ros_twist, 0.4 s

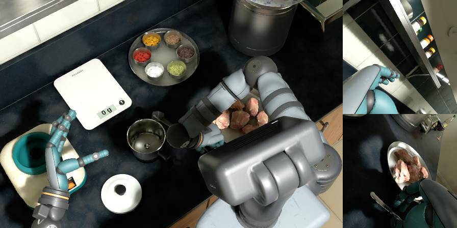R 354 -149 860, -15 -3 -99, 17 -99 0, 17, tips 15 31 124, 24 63 125, 6 63 125, -10 40 66, -21 39 60. L 424 161 1180, 8 -99 14, -97 -11 -23, 96, tips 15 12 123, 21 -106 124, 4 -106 125, -13 -107 122, -28 -104 102. Camera -75 298 2132, 39 -29 -87, -58 -81 1

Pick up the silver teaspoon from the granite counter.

right_twist: {linear: {x: -0.014, y: 0.002, z: -0.002}, angular: {x: 0.02, y: 0.00, z: -0.28}}
right_gripper: {position: 0.017}
right_thumb: {thumb_x: 0.000, thumb_y: 0.000, thumb_z: 0.000}
right_index: {index_x: 0.000, index_y: 0.000, index_z: 0.000}
right_middle: {middle_x: 0.000, middle_y: 0.000, middle_z: 0.000}
right_ring: {ring_x: 0.000, ring_y: 0.000, ring_z: 0.000}
right_little: {little_x: 0.000, little_y: 0.000, little_z: 0.000}
left_twist: {linear: {x: 0.000, y: 0.000, z: 0.000}, angular: {x: 0.00, y: 0.00, z: 0.00}}
left_gripper: {position: 0.096}
left_thumb: {thumb_x: 0.000, thumb_y: 0.000, thumb_z: 0.000}
left_index: {index_x: 0.000, index_y: 0.000, index_z: 0.000}
left_middle: {middle_x: 0.000, middle_y: 0.000, middle_z: 0.000}
left_ring: {ring_x: 0.000, ring_y: 0.000, ring_z: 0.000}
left_little: {little_x: 0.000, little_y: 0.000, little_z: 0.000}
